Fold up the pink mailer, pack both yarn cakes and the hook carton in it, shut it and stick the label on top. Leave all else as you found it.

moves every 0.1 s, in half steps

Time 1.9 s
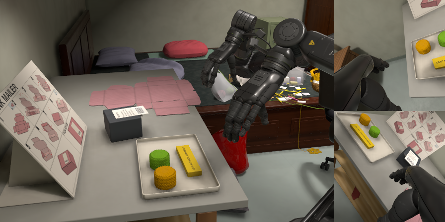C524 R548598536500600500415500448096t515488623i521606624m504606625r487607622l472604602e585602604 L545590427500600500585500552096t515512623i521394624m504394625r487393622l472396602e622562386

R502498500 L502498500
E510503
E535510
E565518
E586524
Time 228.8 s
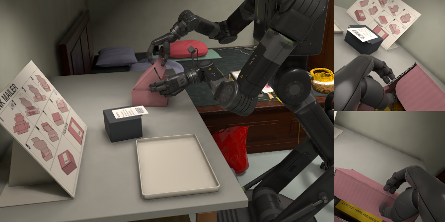C524 R488597605481596481402483510030t515522625i524566625m506568625r490542560l478540554e572578668 L485614574417536542545500589024t515473625i524434626m507434625r490460563l478461558e555602502

Rt500501500r500499502 Lr500500502
Rr500500502l501500502 L499498496r500500502
Rr500500502 L515498494
L553500487r500500501e542524488
Rl500500501 L570500475e556530476
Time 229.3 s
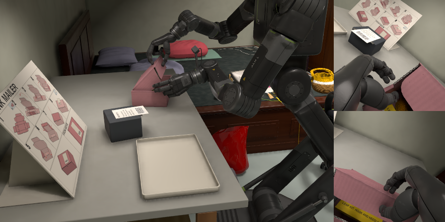C524 R488598605482596481402483510031t515522625i524567625m507569625r490541562l479540556e572578668 L489614573417536542545500589024t515473625i524434626m507434625r490460566l478461559e558604501

Rr500499501 L543496455
Rt500501500l500500501 L504492439
L483494430
R501506498501500506500r500500501 L477490438498502499500
R510516500502502518500 L468480454494508491500e478486452
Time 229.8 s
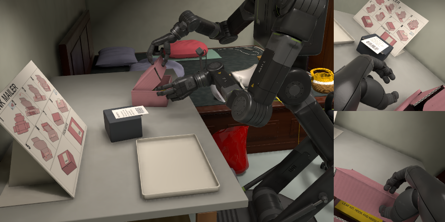C524 R488598605479596482402481510032t515521625i524567625m507569625r490540564l478540557e572579668 L492612559418537543546501589024t515473625i524434626m507434625r490460566l478461559e563606488

R520528499503502528500i500499500 L462470468490514484500e464478459
R524534498504502534500 L457466475489516480500
R522534499504502534500t500503499r500500499 L456466478489516478500
R520536497504500534500 L456466478487516479500
R518536498504500534500 L462470480490514482500
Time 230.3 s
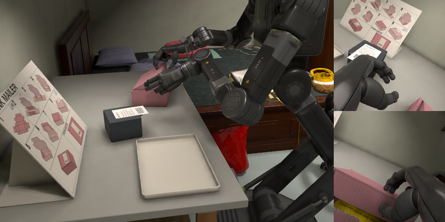C524 R492604605456588484410457511032t516521624i524567625m507569626r490540563l478540558e588585668 L483605554430553548557500582024t515473625i524434626m507434625r490460566l478461559e554600480

R516538498504500534500t500504499i500499499m499497499e572530481 L479482489
R514532497503500528500t500507499i500497499m499496499r500501498l501500498 L493494496499504496500
R508522498502500518500r500500497
Rr500500497l500500498
Rm500494498r500501498l500501498
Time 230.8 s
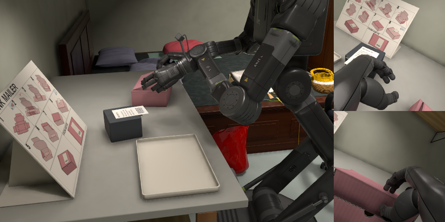C524 R495610605439578486420440509030t515523624i524566625m506570626r490541561l479540555e600590664 L480603552435558549560500580024t515473625i524434626m507434625r490460566l478461559e552598478

hold
Rr500501499
Rl500500499
Rt500504500i499498500m500496499 L501500496496500501500t500502500i500498500m499498500
R503502497499504494500t500501500i500499500m500499500 L505502486484502504500e493492489
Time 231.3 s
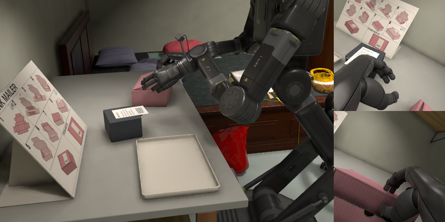C524 R495610605440578486420440510030t515523624i524566625m506569625r490542559l478541553e600590664 L481604552435558548560502580026t515473625i524433626m506433625r490460566l478461559e552598478

R507504494498508490500t500499500i500501500m500501500l500500501 L511504477469504507500t500502500i500498500m500498500e491488481
R511506493497510486500t500499500i500501500m500501500 L514506472461504509500e492488477
R510506491495510487500t500499500i500501500m500501500 L515506470460504512500e495490479
R510504491495510489500t500498499i500501499m500500499 L515506470460504512500e495490479
R511508493495510489500t500495500i500507500m500503499r500499501 L515508470459506510500
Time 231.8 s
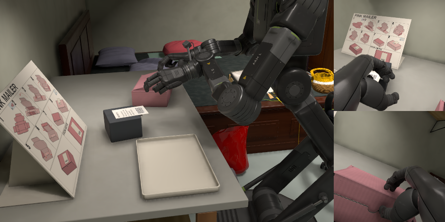C524 R497611604446583488416448518037t515520624i524569625m507575626r490542559l478541554e599592662 L484605545431564532561529573028t515475625i524432626m507431625r490460566l478461559e550595473

R511522495496506484500t500489500i500515500m499509499r500498503l500500502 L515508470459506510500
R510536498497500480500t500492500m499509499r500498503 L515508470459504510500
R508544500499496480500i500507500m499507499r500499503 L516508472459504510500
R507544502499496480500t500499500r500500502l500500502 L514508472459504510500e495486479
R502530501r500500502 L514510472459504510500e494486477
